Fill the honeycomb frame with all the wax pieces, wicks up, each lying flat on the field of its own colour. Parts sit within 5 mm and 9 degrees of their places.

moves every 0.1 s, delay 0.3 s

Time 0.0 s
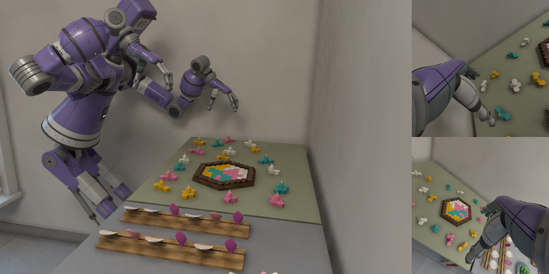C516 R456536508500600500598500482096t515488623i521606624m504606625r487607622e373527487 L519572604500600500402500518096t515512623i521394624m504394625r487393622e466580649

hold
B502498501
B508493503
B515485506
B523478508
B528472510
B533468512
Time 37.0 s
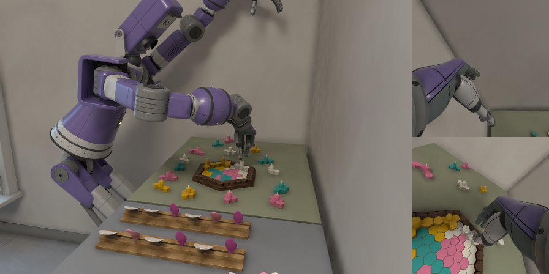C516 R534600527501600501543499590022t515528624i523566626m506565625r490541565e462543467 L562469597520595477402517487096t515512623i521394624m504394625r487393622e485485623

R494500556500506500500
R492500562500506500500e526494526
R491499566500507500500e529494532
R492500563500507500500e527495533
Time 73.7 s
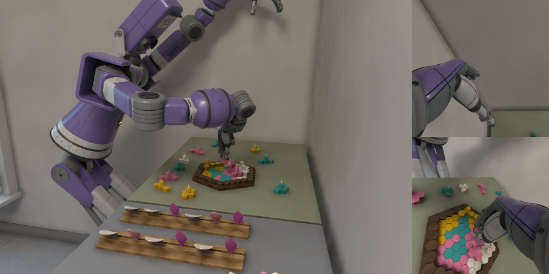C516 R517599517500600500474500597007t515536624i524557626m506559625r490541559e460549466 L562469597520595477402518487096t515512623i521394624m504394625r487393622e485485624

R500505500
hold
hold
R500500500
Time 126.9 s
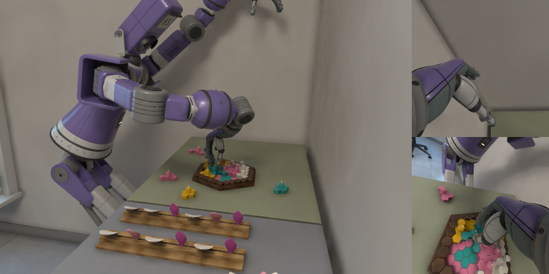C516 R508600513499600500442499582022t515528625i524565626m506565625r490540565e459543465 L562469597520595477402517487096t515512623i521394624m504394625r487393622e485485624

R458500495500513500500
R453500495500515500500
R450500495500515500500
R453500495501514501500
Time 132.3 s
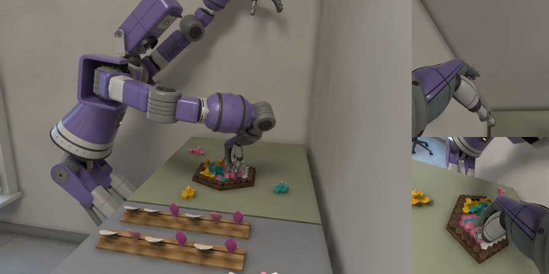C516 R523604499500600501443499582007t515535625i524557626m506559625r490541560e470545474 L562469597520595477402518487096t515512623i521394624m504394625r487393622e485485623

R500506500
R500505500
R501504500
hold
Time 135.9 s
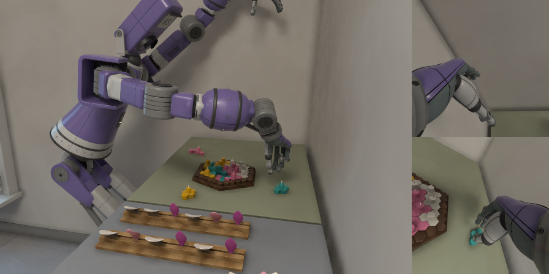C516 R557599488500600500576500565022t515528625i524565625m506565625r490540566e468542472 L562469598520595477402517487096t515512623i521394624m504394625r487393622e485485624

R503511499499505499500
R501508499499502499500
hold
hold
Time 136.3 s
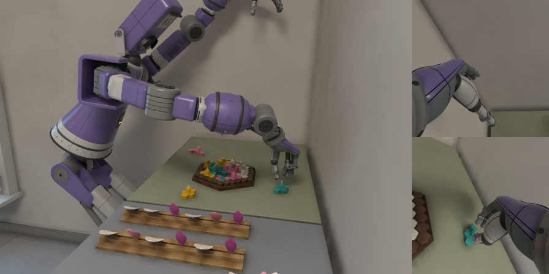C516 R561604487500600500587500549022t515528625i524565625m506565625r490540566e469543473 L562469598520595477402517487096t515512623i521394624m504394625r487393622e485485624

hold
hold
R500507500t500504499i500498500m500497500e501500501
R500514501t500507499i500496500m500495500e502504502
R500514501t500506500i500496500m500495500e504506503
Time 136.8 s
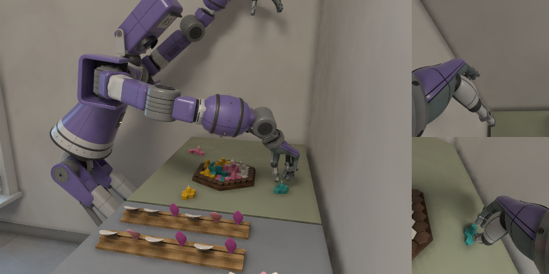C516 R561605486500600500587500549022t515528625i524565625m506565625r490540566e469544473 L562469597520595477402518487096t515512623i521394624m504394625r487393622e485485624

R500509500i500495500m500495500
R500505499t500503500i500495500m500495500
Rt500499500i500495500m500499500
Rt500502500i499500500m500499500
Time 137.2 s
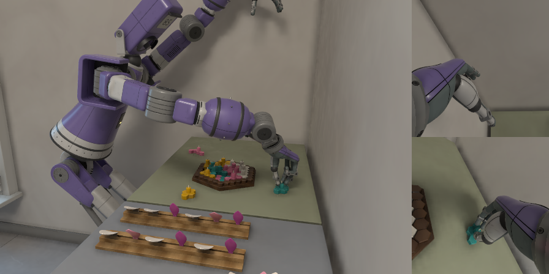C516 R561610487500600500587500549012t515534624i524561625m506560625r490540566e469545474 L562468597520595477402518487096t515512623i521394624m504394625r487393622e485485624

R500500500t501507498i499499499m500498499r500500498
R500496500r500500497
R500491500i500497499r500500497
R500486500t500504499m500497499r500500497
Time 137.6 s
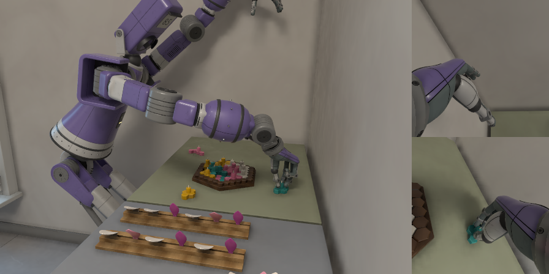C516 R561610486500600500587500549009t515534625i524558626m506558625r490540566e469546474 L562469598520595477402517487096t515512623i521394624m504394625r487393622e485485624

R499482501r500501498
R492478503500498500500r500501498
R483476507500497501500
R472479511500495501500
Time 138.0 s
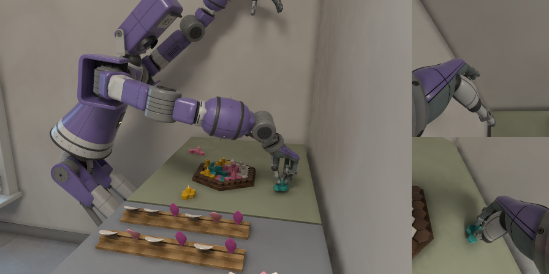C516 R561606487500600500587500549008t515535624i524559625m507558625r490540562e468543472 L562469598520595477402517487096t515512623i521394624m504394625r487393622e485485624

R463484514501494500500t500506498e472486477
R453488518501492500500t500507498i499497499r500500499
R447493521501491500500
R446497522500491501500
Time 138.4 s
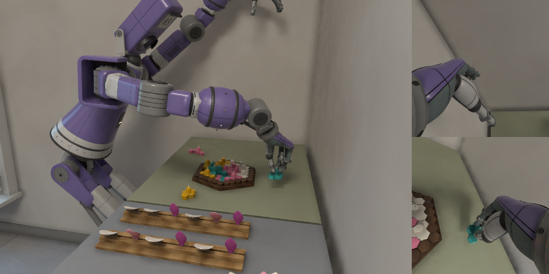C516 R554598489500600499585501552008t515535625i524559625m507558625r490541561e463539467 L562469597520595477402517487096t515512623i521394624m504394625r487393622e485485624

R448499521500491501500r500501499
R458500517501492501500
R465501514501494501500
R476503510501496500500
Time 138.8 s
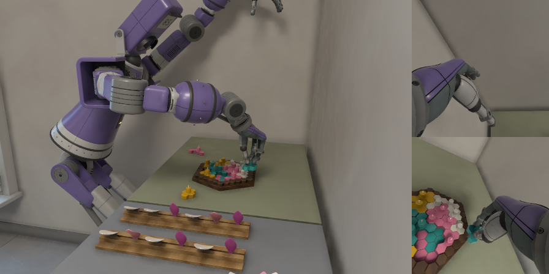C516 R531595499500600499578500563007t515536624i524559625m507558626r490541560e443536456 L562468597520595477402518487096t515512623i521394624m504394625r487393622e485485623

R486506506500497500500
R494507503
R498507501
R500506500501500501500
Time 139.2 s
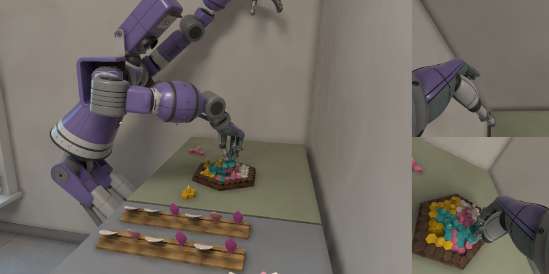C516 R518595504501600500573499569007t515536624i524559625m507558626r490542559e436537454 L562468597520595477402517487096t515512623i521394624m504394625r487393622e485485623

R500504500e501497500
R500502500
hold
hold
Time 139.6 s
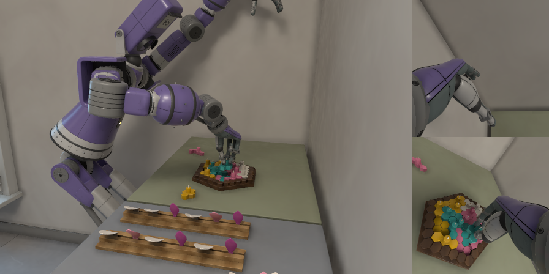C516 R517598505500600500572500570007t515536624i524559625m507558626r490542559e436537454 L562469597520595477402518487096t515512623i521394624m504394625r487393622e485485623

R500501500
R500504500500500499500
R500506500
R500506500500499499500m499496498
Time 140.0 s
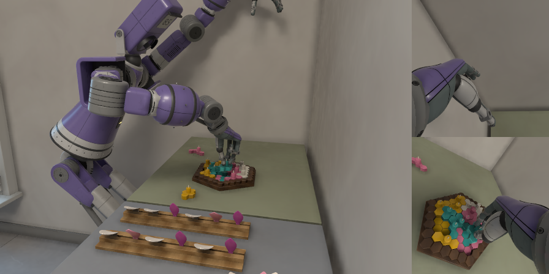C516 R517599505500600500572500570007t515536624i524559625m507558626r490542559e436537454 L562469597520595477402517487096t515512623i521394624m504394625r487393622e485485624

R500506499500499499500
R500506499500499498500
R500506499
R500506500500499499500
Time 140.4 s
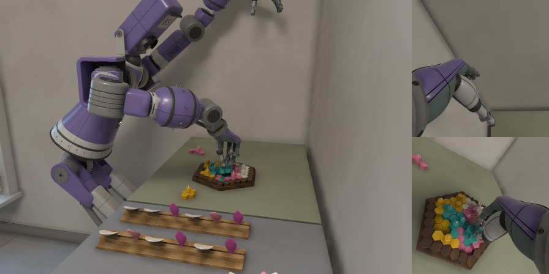C516 R517601505501600501571499570007t515536624i524559625m506557625r490542559e436537454 L562469597520595477402517487096t515512623i521394624m504394625r487393622e485485624

R500506500
R500506500
R500505500
R500505500
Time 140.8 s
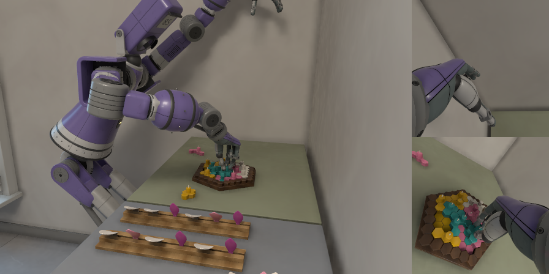C516 R517604504503600501570498571007t515536624i524559625m506557625r490542559e436538454 L562469597520595477402518487096t515512623i521394624m504394625r487393622e485485624

R500505500
R500505500
R500504500
R500503500
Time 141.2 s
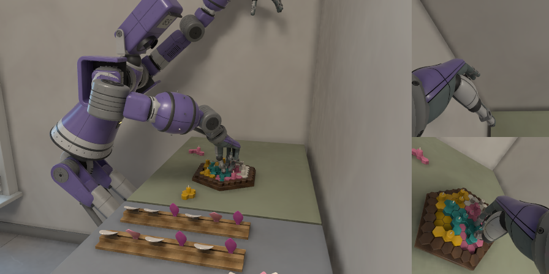C516 R517606504503600500570498571007t515536624i524559625m506557625r490542559e436539454 L562469597520595477402518487096t515512623i521394624m504394625r487393622e485485624

hold
hold
Rt500505498m500498499
R501501500t500502500i500499500m500499500
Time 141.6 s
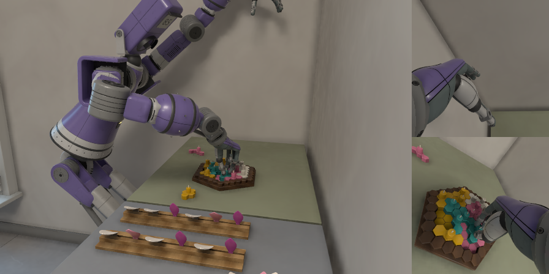C516 R517607504503600500570498571007t515536624i524559625m506557625r490542559e437539454 L562469597520595477402518487096t515512623i521394624m504394625r487393622e485485624

Rt500499500i500501500m500501500
R500501500
Rt500499500i500502500m500502500
R500500500t500498500i500503500m500503500
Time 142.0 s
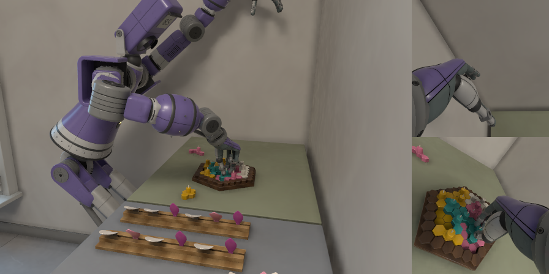C516 R517607504503600500570498571010t515534625i524560625m506558625r490542559e437539454 L562469597520595477402518487096t515512623i521394624m504394625r487393622e485485624

R500497500t500496500i500504500m500504500
R500493500t500495500i500504500m500506500r500499503
R500488500r500499505
R500486500r500499505
R500485500500500501500r500499504
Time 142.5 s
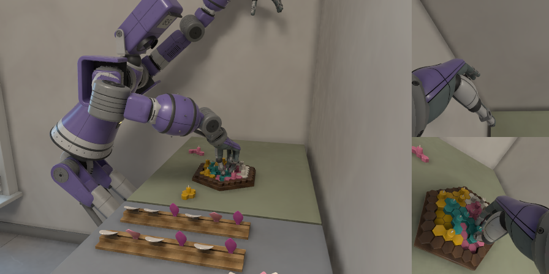C516 R517607504503600500570498571016t515531625i524563625m506561625r490542559e437539454 L562469597520595477402517487096t515512623i521394624m504394625r487393622e485485624

R499488499
R495491495500504502500
R488494489500509502500
R480497483499514501500
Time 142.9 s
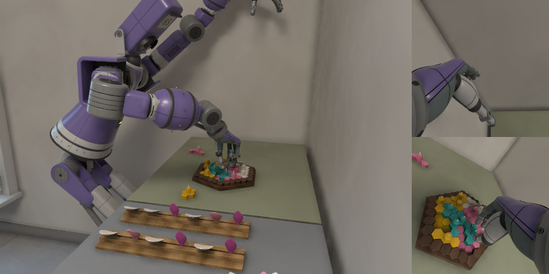C516 R517600504502600500570498571021t515529625i524565625m506565625r490540565e436538454 L562469598520595477402518487096t515512623i521394624m504394625r487393622e485485624

R473499477499518500500
R467500472500523500500
R465500469501525500500
R463500467500526501500
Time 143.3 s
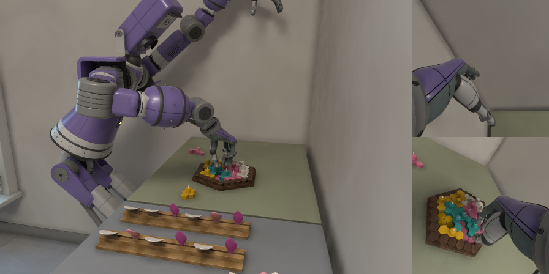C516 R509599497501600499583500556021t515529625i524565625m506565625r490540566e424537452 L562469597520595477402517487096t515512623i521394624m504394625r487393622e485485624

R464501469500525501500e449500504
R469504473500522500500e457501506
R475508478500518500500e467502506
R484511486500511501500e481501504
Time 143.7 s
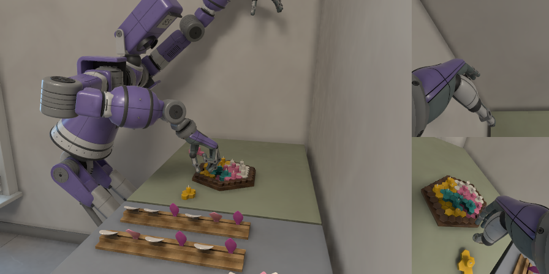C516 R494599485500600500597500523021t515529625i524565625m506565625r490540566e402537452 L562469598520595476402517487096t515512623i521394624m504394625r487393622e485485623

R490514491500507501500e491501502
R495512496
R498507499500501500500
R500503500
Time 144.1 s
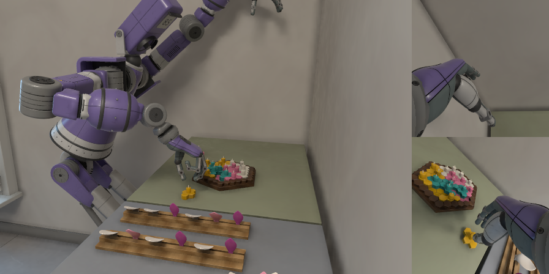C516 R487602478500600500600500505021t515529625i524565625m506565625r490540566e393537454 L562468597520595477402518487096t515512623i521394624m504394625r487393622e485485623

hold
hold
hold
R500508500t500506500i500495500m500495500
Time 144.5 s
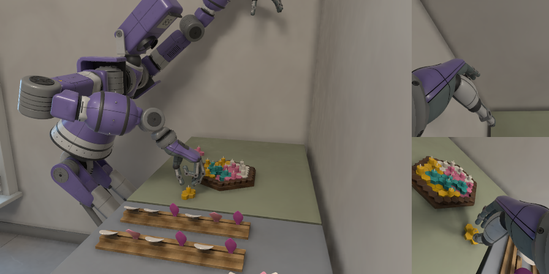C516 R486605477500600500600500503021t515529625i524565625m506565625r490540566e393537455 L562469597520595477402518487096t515512623i521394624m504394625r487393622e485485623

R500515501
R500515501t500506500i500495500m501495500
R500509500t500505500i499495500m501495500
R500505499t500505500i500495500m500495500
Rt500501500i500498500m500499500
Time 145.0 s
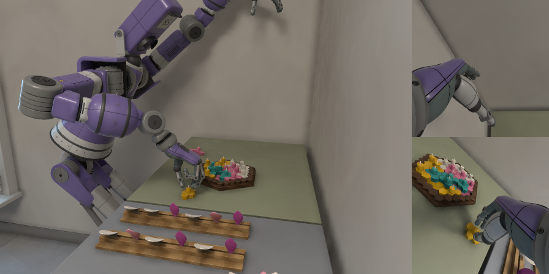C516 R486609478500600500600500503012t515534625i524561625m506561625r490540566e394537454 L562469597520595477402518487096t515512623i521394624m504394625r487393622e485485623

Rt501506498i499498499m500498499r500500499
R499500500t501507497m500498498r500500497
R499497500
R500492500i499497499r500500497
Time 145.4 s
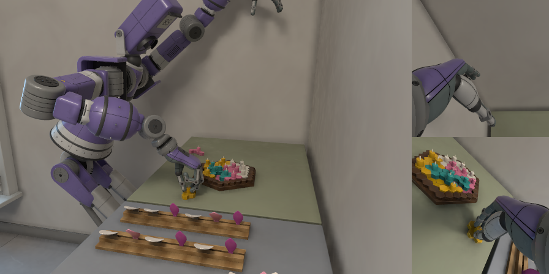C516 R486610478500600500600500503008t515535625i524558626m507559626r490540566e395537454 L562469598520595477402518487096t515512623i521394624m504394625r487393622e485485623

R500486500r500500497
R501481501t500505499
R503478507500495500500
R506477515500490500500r500501498
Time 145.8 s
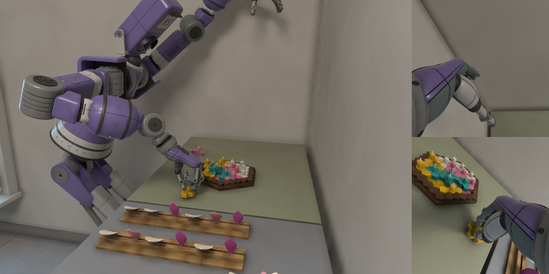C516 R486607478500600500600500503008t515536624i524559626m507559625r490540562e393537454 L562469597520595477402517487096t515512623i521394624m504394625r487393622e485485623

R509479525500483500500
R513483533500478500500
R516489541500472500500
R518493546500469500500
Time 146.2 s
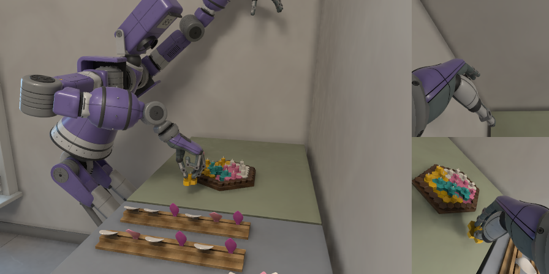C516 R488599482500600500599500513008t515536624i523559626m507559625r490541559e394536454 L562469597520595477402518487096t515512623i521394624m504394625r487393622e485485623

R518497547500468500500
R517499545500469500500
R514500537500474500500
R511500529501480500500e536498503
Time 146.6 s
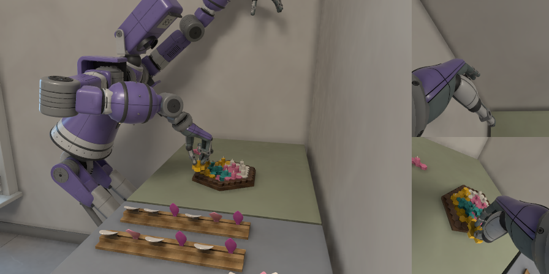C516 R495595502500600499582500557008t515536625i523559626m507559625r490541559e412537451 L562469597520595477402518487096t515512623i521394624m504394625r487393622e485485623

R507503520501486500500
R505506512500492500500
R502508506500496500500
R501506502
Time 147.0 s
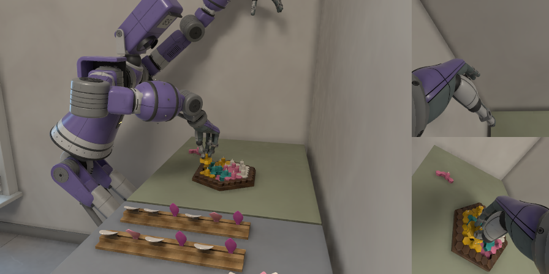C516 R500595515500600500561500579008t515536625i523559626m507559625r490541559e428536452 L562469598520595477402518487096t515512623i521394624m504394625r487393622e485485624

R500505500
R499505500
hold
hold
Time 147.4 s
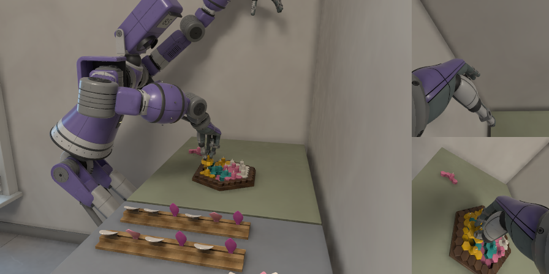C516 R501598516500600500558500581008t515536625i523559626m507559625r490541559e430537453 L562469597520595477402517487096t515512623i521394624m504394625r487393622e485485624

hold
R500501499
R500503499
R500505499501500500500
R500506500
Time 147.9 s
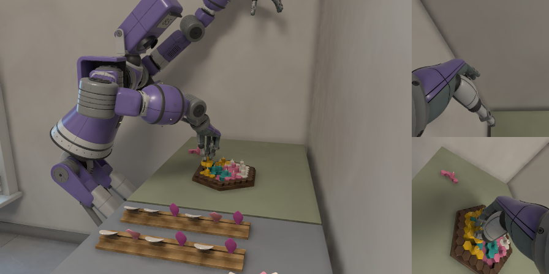C516 R501599516500600500558500581008t515536625i523559626m507559625r490541559e430537453 L562469597520595477402517487096t515512623i521394624m504394625r487393622e485485624

R500506500501499500500
R500506500501499500500
R500506499
R499506499501500500500
